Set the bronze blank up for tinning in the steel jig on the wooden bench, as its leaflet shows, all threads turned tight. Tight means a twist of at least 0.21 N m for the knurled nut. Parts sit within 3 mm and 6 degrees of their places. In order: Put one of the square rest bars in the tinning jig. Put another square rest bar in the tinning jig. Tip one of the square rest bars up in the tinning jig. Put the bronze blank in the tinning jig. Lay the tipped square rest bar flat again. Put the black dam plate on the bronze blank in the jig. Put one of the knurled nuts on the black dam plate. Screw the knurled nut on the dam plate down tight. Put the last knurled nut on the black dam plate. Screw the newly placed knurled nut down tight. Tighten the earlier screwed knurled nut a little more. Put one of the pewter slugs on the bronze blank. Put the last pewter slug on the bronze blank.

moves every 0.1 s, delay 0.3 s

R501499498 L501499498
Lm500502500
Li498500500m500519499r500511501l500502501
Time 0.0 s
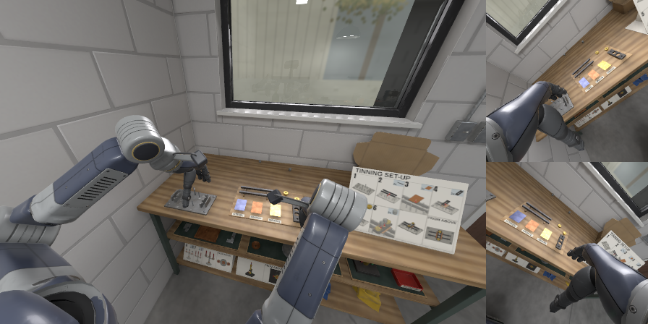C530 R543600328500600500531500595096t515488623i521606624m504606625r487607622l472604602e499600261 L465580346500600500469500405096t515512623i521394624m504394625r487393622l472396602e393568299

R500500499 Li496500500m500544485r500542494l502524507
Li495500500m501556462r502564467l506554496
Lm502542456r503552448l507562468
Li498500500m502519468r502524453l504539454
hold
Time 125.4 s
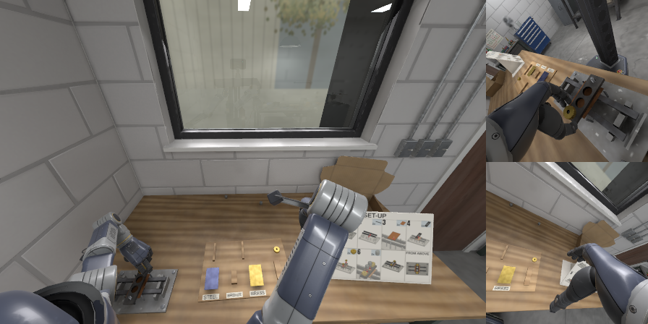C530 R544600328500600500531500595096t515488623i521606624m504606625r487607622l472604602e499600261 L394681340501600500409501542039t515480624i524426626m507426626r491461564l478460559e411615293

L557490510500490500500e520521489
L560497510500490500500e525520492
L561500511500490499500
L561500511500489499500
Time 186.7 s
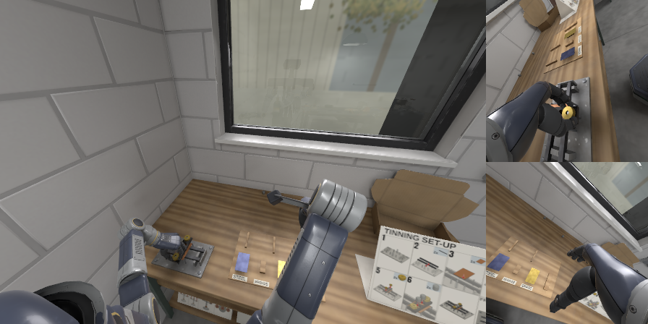C530 R543600328500600500531500595096t515488623i521606624m504606625r487607622l472604602e499600261 L425682353501600501403502478020t519471624i524437625m505436625r490457556l478458551e435632285

Lt490476491i498511497
L501499499500506500500m499514494
L501499499500511500500t497476491
L501499499500509500500
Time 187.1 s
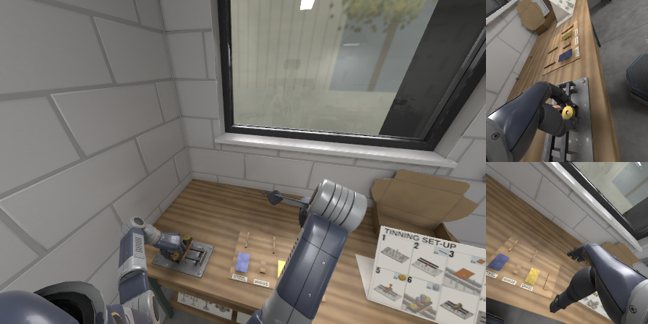C530 R543600328500600500531500595096t515488623i521606624m504606625r487607622l472604602e499600261 L425682353501600501402502480021t517472624i524436625m507435625r490457556l478458551e435632286

Lt499477492
hold
hold
Lt499487496i499506498m500507497
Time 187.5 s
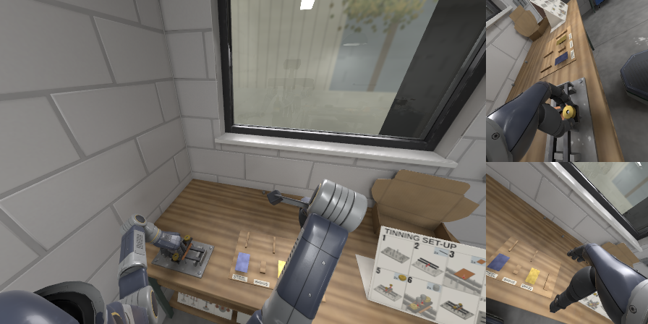C530 R543600328500600500531500595096t515488623i521606624m504606625r487607622l472604602e499600261 L425682353502600500400502490021t512472624i524435626m505436625r490457556l478458551e434630288

Lt499499500i500501500m500501500
Lt499501500i500499500m500499500
Lt499502500i500497500m500497500
Lt499503500i500496500m500496500
Lt500506500i500492500m500493500r500501502l500501501
L501499498t501506500i499494500m501494500r500502503l500502504
Lt502503500r500502507l501502506
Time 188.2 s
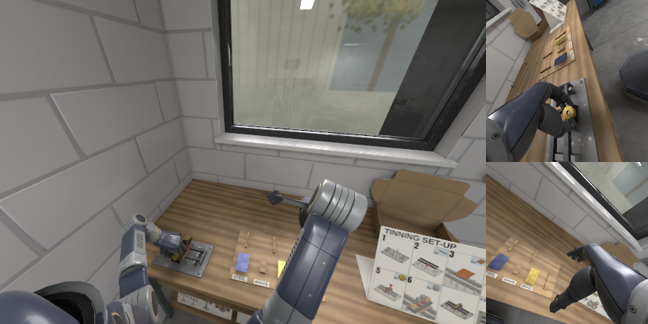C530 R543600328500600500531500595096t515488623i521606624m504606625r487607622l472604602e499600261 L425682353502600500400502491026t513475624i525434626m505434625r490457556l478458551e433630288

Lr500500504l500500504
Lr500501503l500500502
Lr500500502l500500502
hold
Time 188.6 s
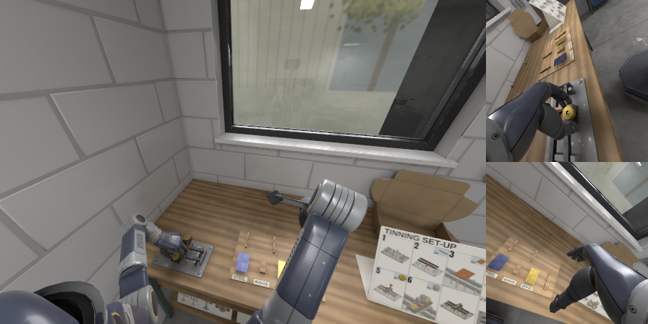C530 R543600328500600500531500595096t515488623i521606624m504606625r487607622l472604602e499600261 L425682353502600500400502491038t514480624i524427626m506427625r490459561l479460555e433630288

L501497499501494500500r500500502
L501492499501482500500r500500502l500500502
L501487498500468500500
L501483498500456500500r500501501
L502484502500450500500r500501501l501501501
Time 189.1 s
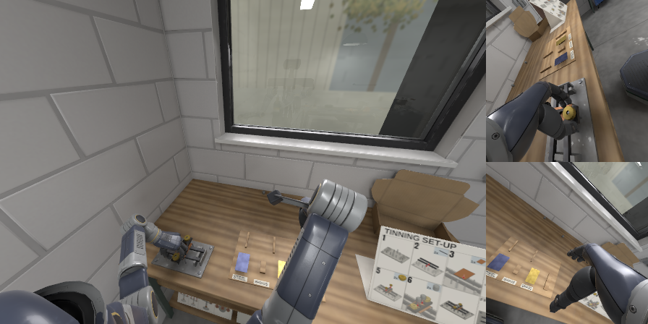C530 R543600328500600500531500595096t515488623i521606624m504606625r487607622l472604602e499600261 L425682353502600501401502488038t514480624i524427626m506427625r490459564l478460558e434631287

L504488510500448500500
L505493517500448500500
L506497521501449500500
L507498523501452500500e517502489
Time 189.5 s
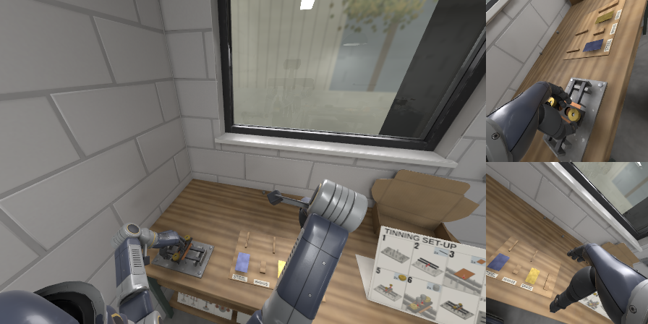C530 R543600328500600500531500595096t515488623i521606624m504606625r487607622l472604602e499600261 L425675354500600501434501425038t514480624i524427626m506427625r490460566l479461560e447639272

L508499522501456500500e515500500
L508500521500458500500
L507500520500459500500
L507500520500458500500
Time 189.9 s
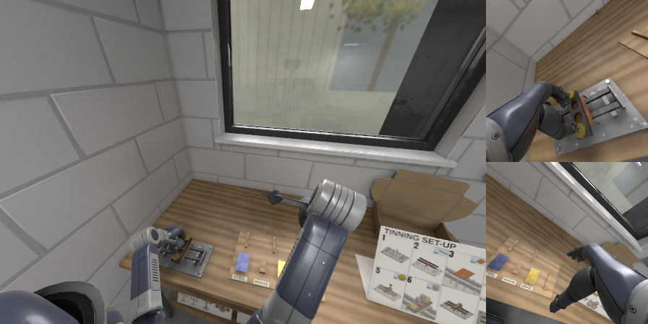C530 R543600328500600500531500595096t515488623i521606624m504606625r487607622l472604602e499600261 L427674364500600501503501400038t514480624i524427626m506427625r490460566l479461560e454640267

L507502519500456500500
L505507513500453501500
L503513506500450501500
L502515502500452500500
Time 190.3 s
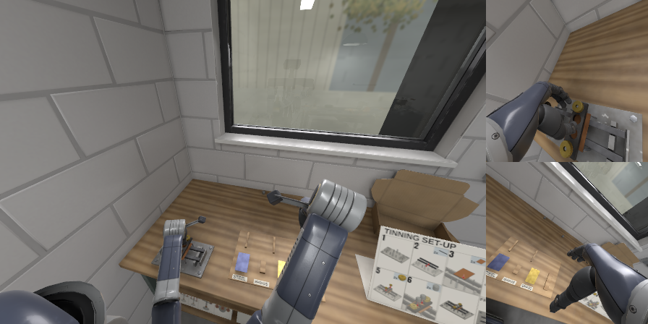C530 R543600328500600500531500595096t515488623i521606624m504606625r487607622l472604602e499600261 L430674373500600501563501422038t514480624i524427626m506427625r490460566l479461560e457638277

L501513500500459500500
L501508498500472500500
L501503498500485500500
L500501498500494500500
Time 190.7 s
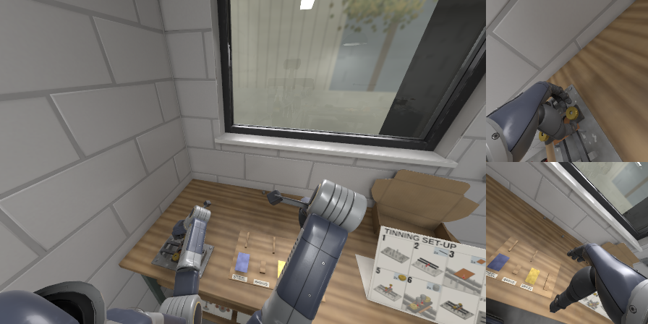C530 R543600328500600500531500595096t515488623i521606624m504606625r487607622l472604602e499600261 L431680376499600501598501483038t514480624i524427626m506427625r490460566l479461560e463630293

L500499499500498500500
L501499498
hold
Lt501495500i500506500m500505500
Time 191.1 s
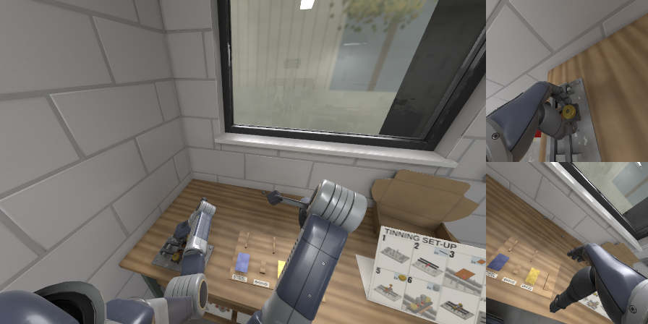C530 R543600327500600500531500595096t515488623i521606624m504606625r487607622l472604602e499600261 L431682375499600501600501504038t514480624i524427626m506427625r490460566l479461560e463628297

L500499500500502500500
Li500506500m500505500
L500499499500503500500t500496500i500507500m500505500
L500499499500506500500i500502500m500505500
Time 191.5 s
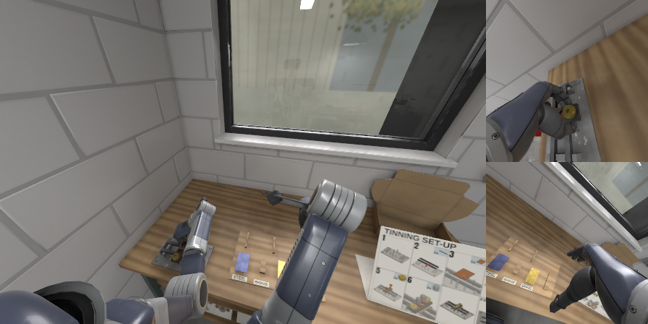C530 R543600328500600500531500595096t515488623i521606624m504606625r487607622l472604602e499600261 L431682376499600500600501503031t515476624i524431626m506431625r490460566l479461560e463628297

L501499499500515500500t500497500m500503500
L501498499500525500500t500499500i500504499m500501499
L501499499500538500500t500495499i499507499m500503499r500500498l500500499
L501499499500546500500t500493498i499508498m500504498r500500497l500500497
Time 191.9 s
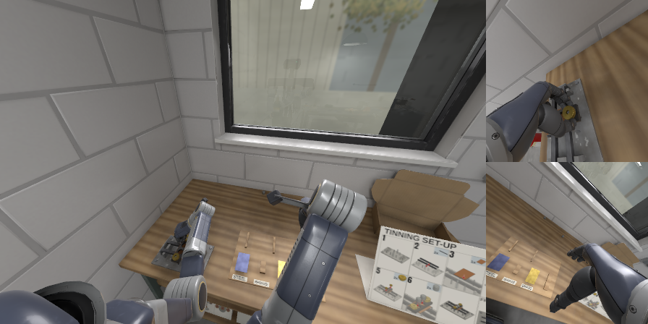C530 R543600328500600500531500595096t515488623i521606624m504606625r487607622l472604602e499600261 L430682376499600500600501491025t515474624i524434626m506434626r490460566l479461560e463630293

L501499498500541500500t500492498i499506498m500505498l501500497
L501498498501530500500t499491498i499506498m500505498r500500497
L501498499501516500500t498491498i499507498r500500497l501499497
Lt497490497
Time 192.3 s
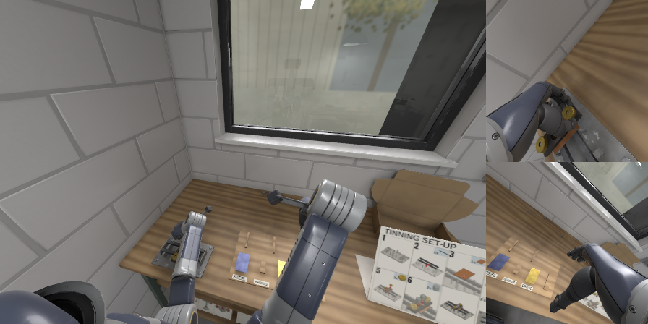C530 R543600328500600500531500595096t515488623i521606624m504606625r487607622l472604602e499600261 L431682376499600500577501436023t517473624i524435626m506435625r490460564l479461557e458637280

Lr500500497
Lr500500497l500500498
L501498499501503500500l500500498
L501498498500517500500
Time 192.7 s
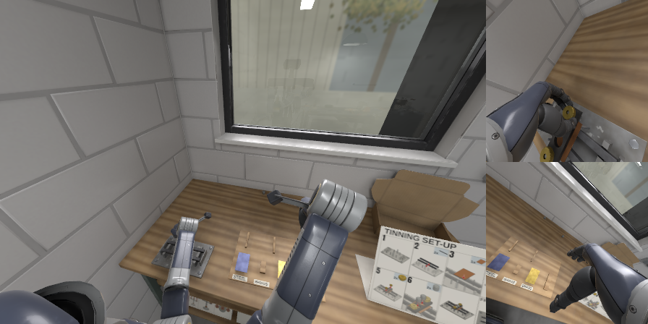C530 R543600328500600500531500595096t515488623i521606624m504606625r487607622l472604602e499600261 L431682376499600500567501426023t517472624i524435626m506435625r490460561l479460555e457638277

L501498498500530500500r500499498l500499498
L501498499500530500500
L501498499501524500500
L501498499501514500500r499499499l500499499
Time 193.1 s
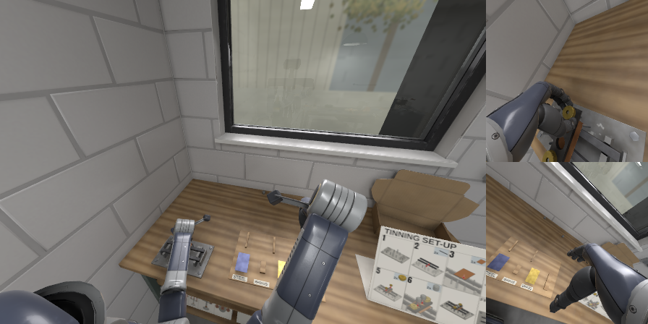C530 R543600328500600500531500595096t515488623i521606624m504606625r487607622l472604602e499600261 L431682376500600501548501412022t516472624i524435626m506435625r491460558l479460552e456638275

L500498498500505501500
Lt496490498i499505499m500505498r499498499
L499499498500500500500
hold
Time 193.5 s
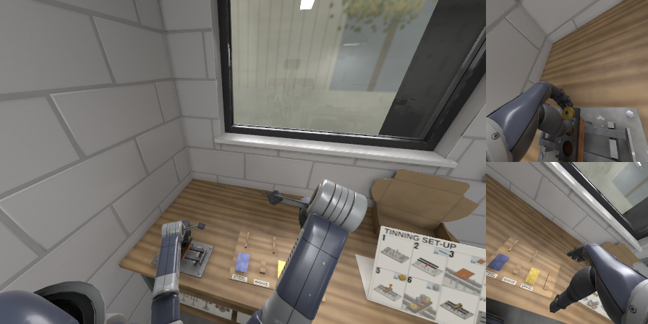C530 R543600328500600500531500595096t515488623i521606624m504606625r487607622l472604602e499600261 L431682376499600501526501403022t517473624i524437625m506435625r490459556l478459551e454639274

Lt497493498i500503499m500504499
L499499497500498500500t499498500i500501500m500501500
L499499497500495500500t500501500i500499500m500499500r500501500
L499499497500486500500t500503500i500498500m500498500
L499499496500478500500t500504500i499497500m500497500
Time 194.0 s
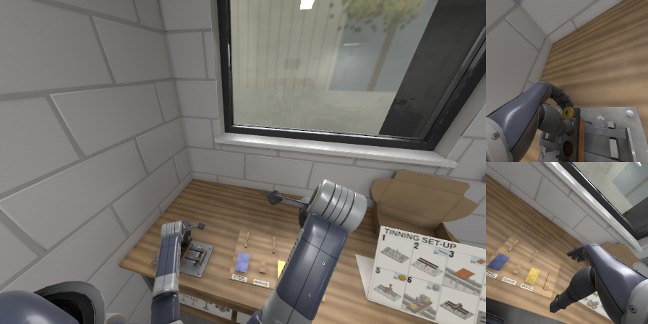C530 R543600328500600500531500595096t515488623i521606624m504606625r487607622l472604602e499600261 L431682376500600501527501404023t516473624i524436626m506434625r490457556l478458551e454639274

L500500497500479500500t500504500i499497500m500496500
L500500498500484500500t500502500
L500499499499491500500i500499499
hold
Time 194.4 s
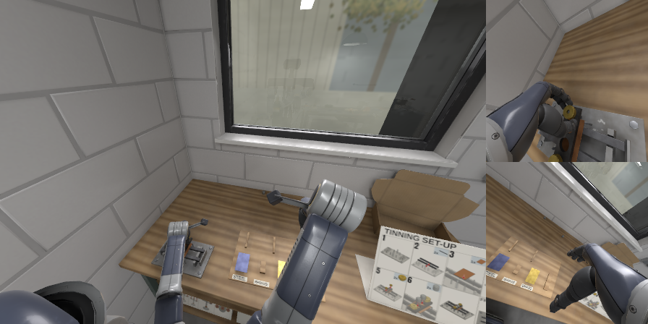C530 R543600328500600500531500595096t515488623i521606624m504606625r487607622l472604602e499600261 L430682375499600502551502414031t517477625i524432626m506431626r490458556l478458551e456638274

L501499499
Li500497500r500500502l500501501
Lt498494500i500504500m500505500r500501510l501503509
L502499499i500504500
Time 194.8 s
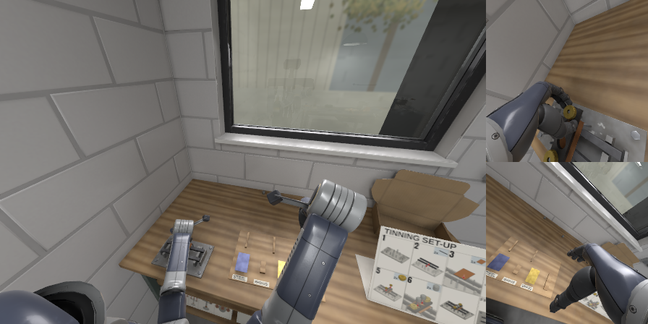C530 R543600328500600500531500595096t515488623i521606624m504606625r487607622l472604602e499600261 L430682375499600501558501419033t517478624i524431625m506429626r490459556l478458551e456638275

L503499500t499495500m501506500
Lt500495500i500499500m501506500
Lt501494498i499503499m500503498
Lt502482495i499509498m499508496r500500498l500499498
L502499499501503500500t503472489i498515496m499514493r500500497l501500497
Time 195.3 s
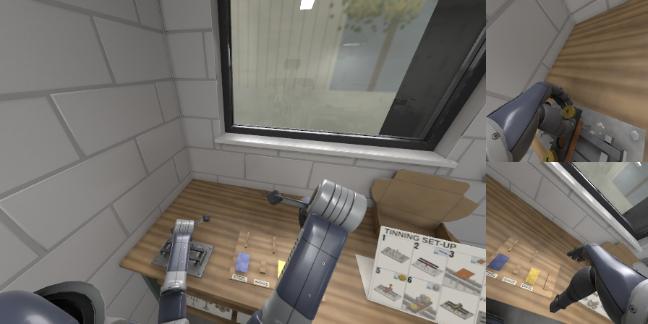C530 R543600328500600500531500595096t515488623i521606624m504606625r487607622l472604602e499600261 L431682376499600501558501418025t515473625i524433625m506433626r490460566l479461560e457638276

L502498499501512500500t503479493i499511497m500511496
L501498499501517500500t503478493m500511496r500500497l501500497
L501498500501512500500t502476491i498512496m500513495r500500497
Lt501473489i498514495m500513494l500500497
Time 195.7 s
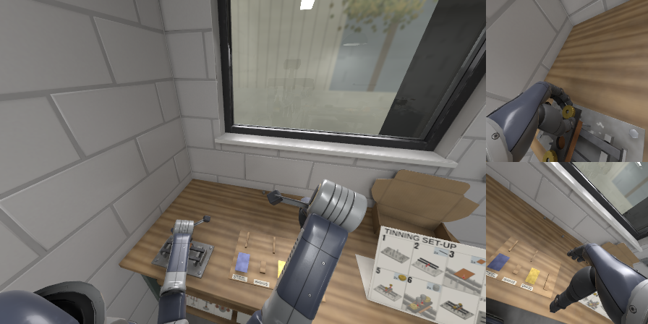C530 R543600328500600500531500595096t515488623i521606624m504606625r487607622l472604602e499600261 L431682375499600501551501414021t515470624i524434625m506434625r490460563l479461557e456638275

Lt500471488m500513494r500500497l500500498
Ll500500498
L502498500500503500500r500499497l500499498
L502498500500512500500
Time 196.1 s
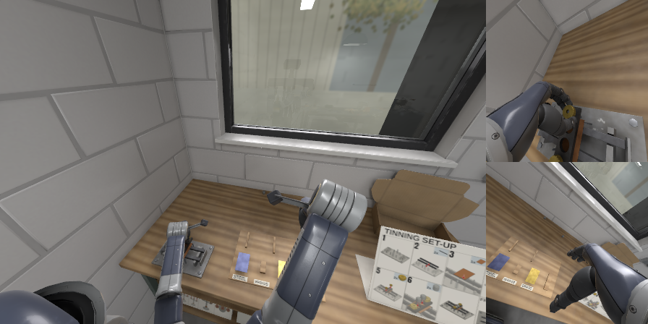C530 R543600328500600500531500595096t515488623i521606624m504606625r487607622l472604602e499600261 L431682376500600501542501409021t517470624i524434625m506435625r490460560l479461554e456639274

L502498500500518500500
L502498500501512500500t499472489r500499498l500499499
hold
hold
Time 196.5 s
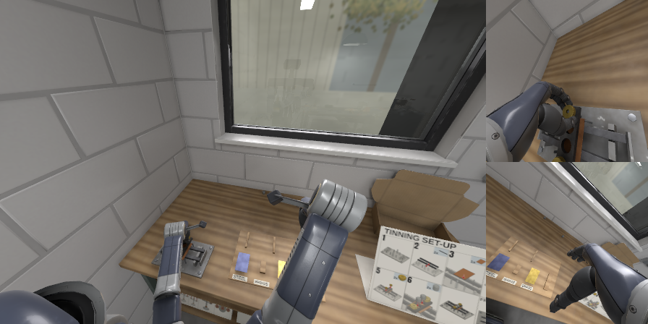C530 R543600328500600500531500595096t515488623i521606624m504606625r487607622l472604602e499600261 L431682375500600501528501404021t518470624i524434625m505435625r490459558l479460552e455639274

L503498500500511500500t497472489r499498499l500499499
L503498500500520500500
L502498500501515500500
hold
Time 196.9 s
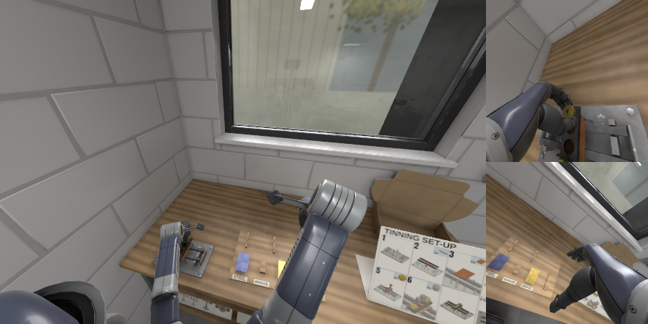C530 R543600328500600500531500595096t515488623i521606624m504606625r487607622l472604602e499600261 L431682376500600501519501402021t518470624i524434625m505435625r490458556l478459551e454639274

hold
hold
L503498500500511500500
L503498499500519500500t496472489i498514496
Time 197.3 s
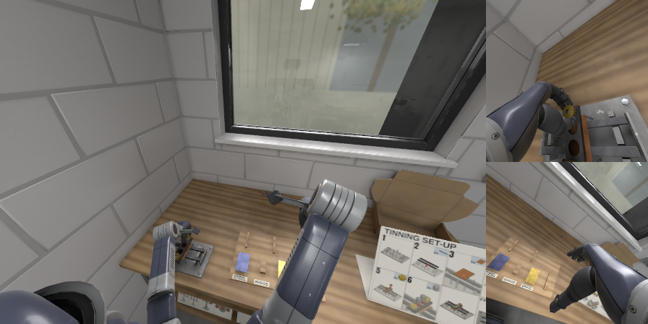C530 R543600328500600500531500595096t515488623i521606624m504606625r487607622l472604602e499600261 L431682376500600502507502400021t517470624i524434625m505435625r489457556l478458551e453638275

L502498499500514500500
L503498500500506500500
hold
hold
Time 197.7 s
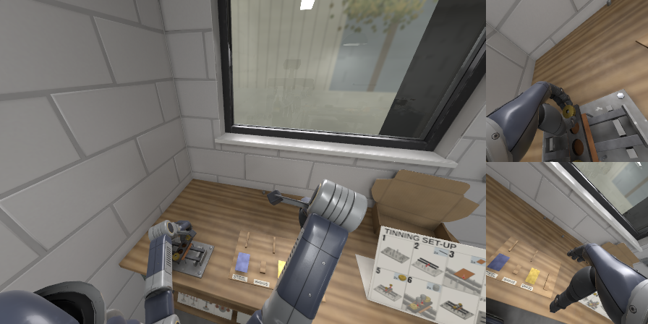C530 R543600328500600500531500595096t515488623i521606624m504606625r487607622l472604602e500600261 L431682375500600501490501401021t517470624i524434625m505435625r489457556l478458551e452638277

L502498499500511500500t495472489m501512495
L502498499500520500500
L503498499501515500500
L503498499t494472488
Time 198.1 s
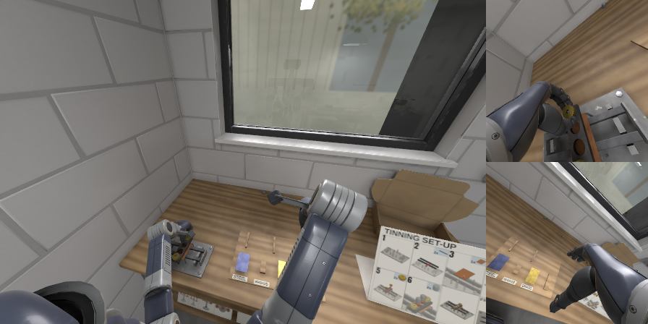C530 R543600328500600500531500595096t515488623i521606624m504606625r487607622l472604602e499600261 L431682376500600501483501401021t517470624i524434625m505435625r489457556l478458551e451637278

hold
Lt493473489i499513496
L503498499500503500500
L503498499500511500500
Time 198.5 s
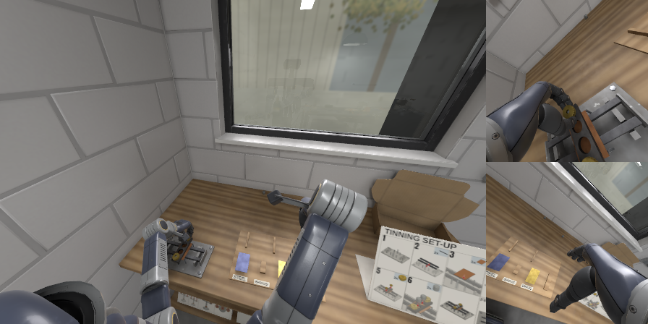C530 R544600328500600500531500595096t515488623i521606624m504606625r487607622l472604602e500600261 L431682375500600502471502404021t517470624i524434625m506435625r489457556l478458551e450637279

L502498499500519500500
L503498499500515500500
L503498499
hold
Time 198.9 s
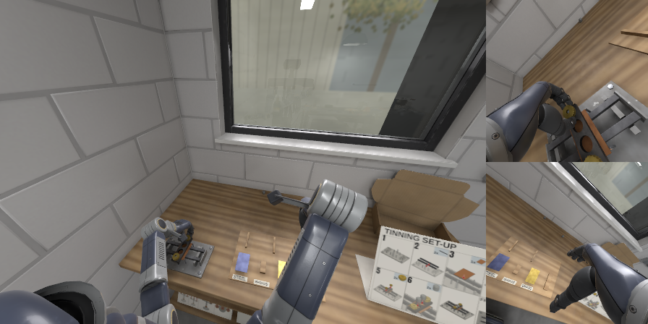C530 R543600328500600500531500595096t515488623i521606624m504606625r487607622l472604602e499600261 L430682375500600502458502409021t516471624i525434625m506435625r489457556l478458551e448636282

hold
L503498499500511500500
L503498499499520500500
L503498499500515500500
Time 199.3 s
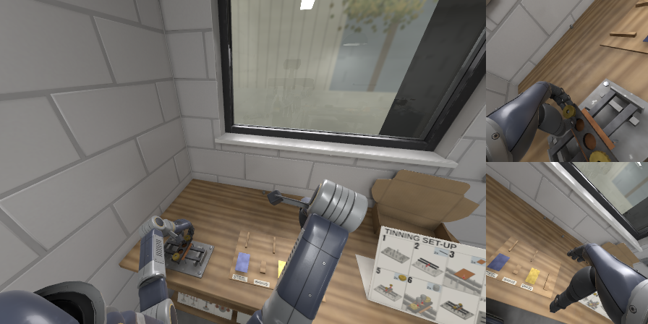C530 R544600328500600500531500595096t515488623i521606624m504606625r487607622l472604602e499600261 L430682375500600502454502411021t516471624i525434625m506435625r489457556l478458551e447635283

L503498498500507499500t492473489
Lm500511496
Lt502475490m500509496
Lt508486496i498510497m500506497
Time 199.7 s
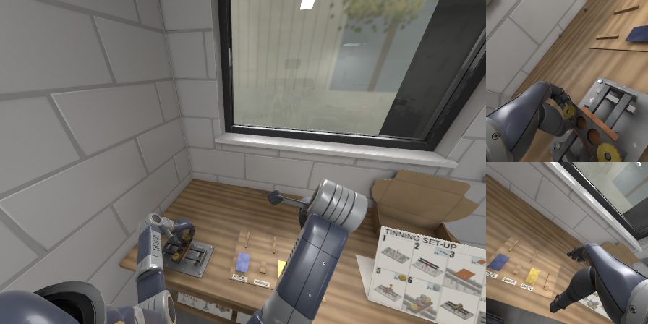C530 R544600328500600500531500595096t515488623i521606624m504606625r487607622l472604602e500600261 L430682376501600502439502421019t509470623i525434625m506437625r489457556l478458551e445633287

L505498495499499500500t506500501i499502499m500501499
L505498494499496500500t505508503i500498500m500497500
L506498493499487500500t505509503i500496501m500496501
L506499493499477500500t505508502i501495500m500495500
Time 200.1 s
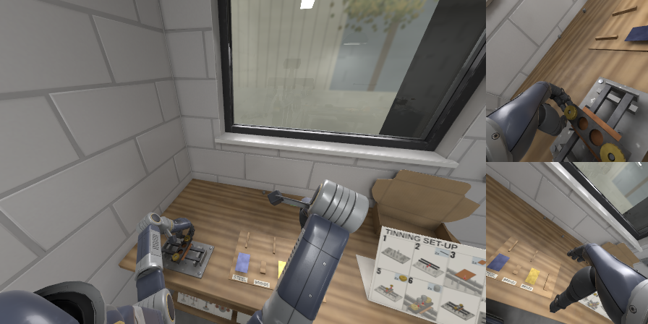C530 R544600327500600500531500595096t515488623i521606624m504606625r487607622l472604602e500600260 L431682376501600502439502421008t500461619i525436625m506439624r489457556l478458551e445633286

L505500495499466500500t504505501i500495500m500496500
L503500498499458500500t509506502m500496500r500502504l500501504
L501500499500456500500t512507502m500497500r500501503l500501503
L500500499500456500500i499499500m500498500r500502507l501502506
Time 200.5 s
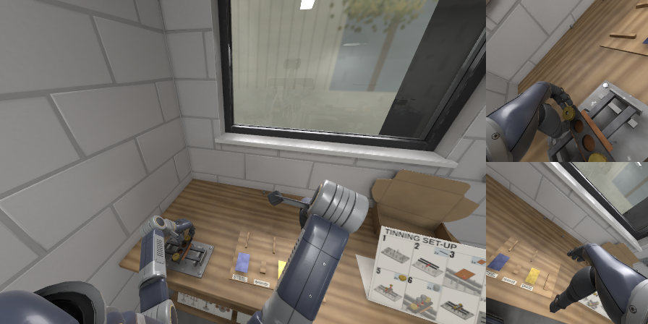C530 R543600327500600500531500595096t515488623i521606624m504606625r487607622l472604602e499600261 L432682375500600501468501405026t503472622i525431625m506431625r489457556l478458551e449637280

L500500499500457500500t505502501m501498500r500501504l500500503
L500499499500457501500r500500504l500499503
L500499498500456501500m501500500r500500502l500500502
L501499499500453501500t501500500m500501500r500500502
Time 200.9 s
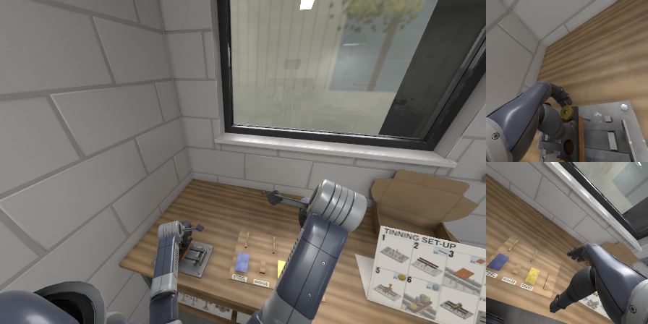C530 R543600328500600500531500595096t515488623i521606624m504606625r487607622l472604602e499600261 L432682375501600500533500406035t514478624i524429625m506427625r490459562l478460556e455639274

L501499499500450501500m499502500r500500502l501500501
L500499499500448501500m499503500r500500502l501500501
L500499499499448501500r500501501
L500498499499456501500
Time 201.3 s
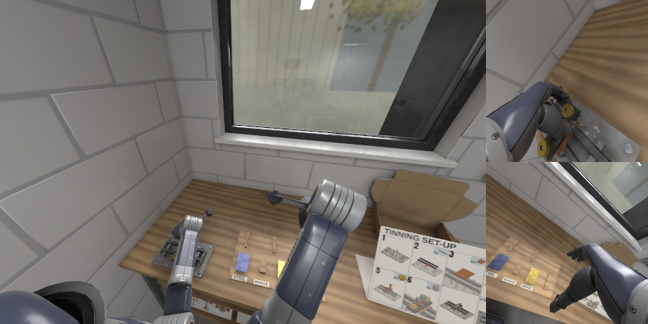C530 R543600328500600500531500595096t515488623i521606624m504606625r487607622l472604602e499600261 L432682375500600500587500450036t515478624i524428625m507427625r490459564l478460558e460636282

L501497499499466501500i500501501m501500500r500501501l500501501
L501498498499480500500m501500500
L500498498500493500500i500501500m500499500
hold
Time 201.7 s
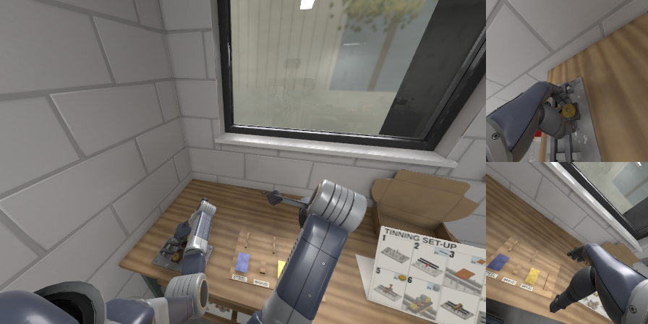C530 R543600328500600500531500595096t515488623i521606624m504606625r487607622l472604602e499600260 L431682375499600499599501515035t515478624i524428625m506429625r490460566l479460559e464625300

hold
L500499499500501500500t500498500i500504500m500503500
L500499500500502500500t500496500i500505500m500505500
L499499500500503500500t500496500i500502500m500505500
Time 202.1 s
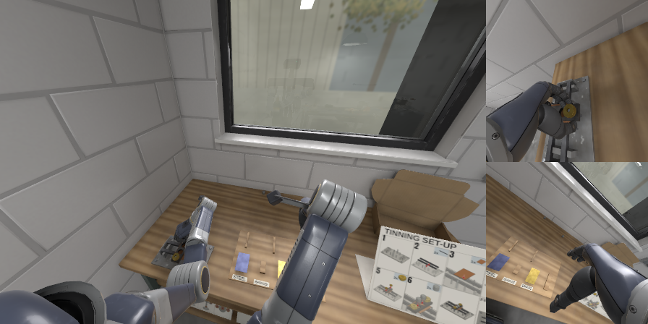C530 R543600327500600500531500595096t515488623i521606624m504606625r487607622l472604602e499600261 L431682375499600499598501521035t515478624i524429625m506428625r490460566l478461560e464624302

L499499499500505500500t500496500i500499500m500505500
L500499499501514500500t500496500m500499500
L500499499501524500500t500496500m500499500
L501499499500532500500t499500500i500502500m500502500
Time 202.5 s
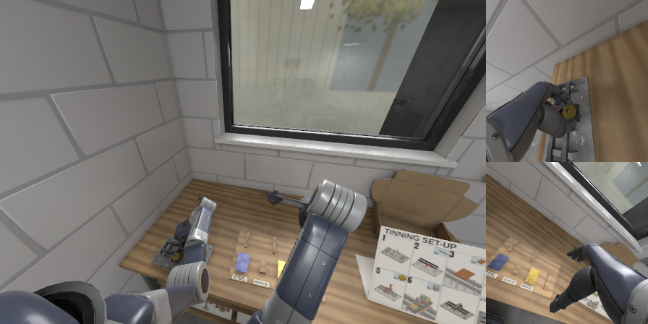C530 R543600328500600500531500595096t515488623i521606624m504606625r487607622l472604602e499600261 L431682375499600499599501516027t515474624i524431626m506433625r490460566l478461560e464624301

L501499498500537500500t500496499i499504499m500505499r500500499l501500499
L500499498501540500500t500492498i499506499m500507498r500500497l501500497
L500498499501540500500t501493498m500505498
L501498499500533500500t500494498i500503499r500500497
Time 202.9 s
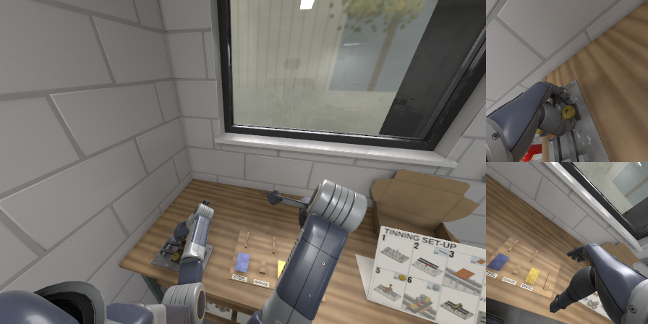C530 R543600328500600500531500595096t515488623i521606624m504606625r487607622l472604602e499600261 L430682376499600499596501470026t515473624i524431626m506433626r490460566l478461559e461633288

L501498500501524500500t497493498r500500497l501499497
L501499499501513500500t496492498i500503499m500505498
Lr500500497
L500498498500501500500t496491498r500499497l500500498
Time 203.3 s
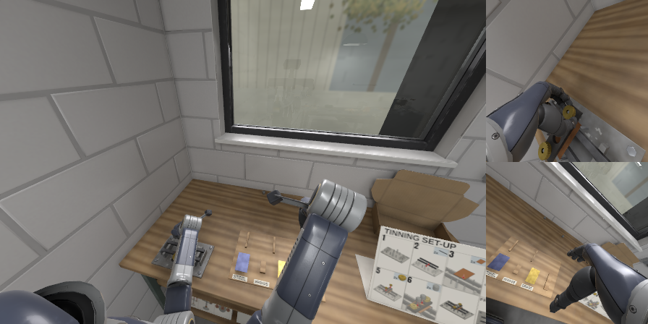C530 R543600328500600500531500595096t515488623i521606624m504606625r487607622l472604602e499600261 L431682376500600501570501428024t518472624i524434625m506434625r490460563l479461556e458637278

Lt496490497m500506498l500500498
L500499499t497492498m500505498r500499497l500500498
L500499499500502500500t497493498i500501500l500499498
L500499499500515500500t498492498i500502500r500499498
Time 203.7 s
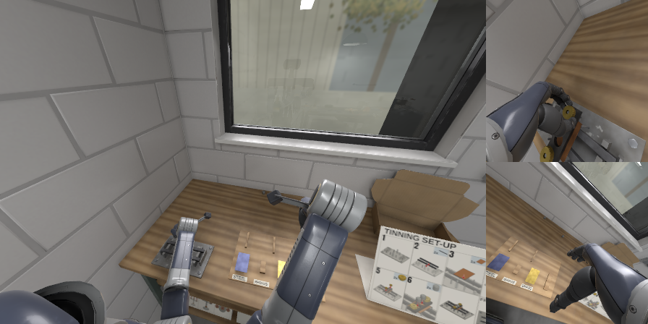C530 R543600328500600500531500595096t515488623i521606624m504606625r487607622l472604602e499600261 L431682376500600501567501425023t516472624i524434625m506434625r490460560l479460554e457638277

L500499499500528500500t498490497m500506498
L501499499501531500500t498492498m501505499r500499499l500499499
L501498499501526500500t497491498i499503499r500499499
L501499499500515501500
